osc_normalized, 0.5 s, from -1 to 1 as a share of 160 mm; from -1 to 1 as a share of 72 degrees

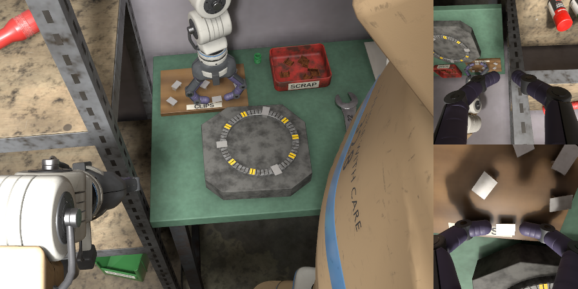R 354 -417 11, 0 0 -100, -95 -31 0, 31, tips 0 -25 130, 0 23 131. L 420 -32 289, 15 -54 -83, 97 26 0, 14, tips 0 15 146, 0 -15 147. Base. Camera 168 264 896, 15 -53 -83, -98 -19 -6

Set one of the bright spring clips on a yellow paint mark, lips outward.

[0.002, 0.006, -0.011, 0.002, -0.015, 0.007, 0.66, 0.000, 0.031, 0.000, 0.000, -0.033, -0.001, 0.000, 0.000, 0.000, 0.000, 0.000, 0.000, 0.78, 0.000, 0.000, 0.000, 0.000, 0.000, 0.000, 0.000, 0.000, 0.000]
